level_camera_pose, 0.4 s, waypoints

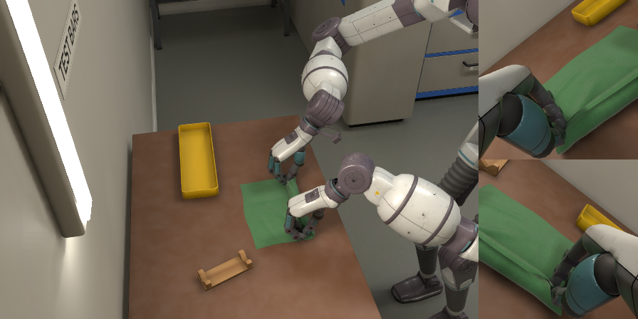R 104 1055 1146, 0 100 0, -97 0 -22, 0, tips 22 52 151, 30 70 154, 6 67 153. L 135 1055 929, 0 100 0, 100 0 5, 0, tips 21 -52 151, 30 -68 154, 6 -67 153. Base. Camera 1897, -3 65 76, 100 4 0
R526764536500600500403500478000t500500500i500500500m500500500 L534764482500600500600500505000t500500500i500500500m500500500 B500500500

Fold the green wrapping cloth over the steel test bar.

R526764536500600500403500478016t500487503i500506501m500510502 L534764482500600500600500504018t500515502i500491501m500491501 B500499500
